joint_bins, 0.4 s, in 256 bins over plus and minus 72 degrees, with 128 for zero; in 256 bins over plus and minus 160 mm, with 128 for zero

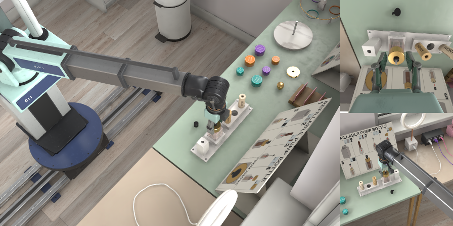R joints -20 96 205 197 0 -96 -165, 855 295 891, 0 0 -100, -8 100 0, 49. Torso joints 534. Base. Camera 1248 -250 2127, -39 33 -86, 75 65 -9

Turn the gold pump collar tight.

128 128 128 128 128 128 142 24 128 128 128 128
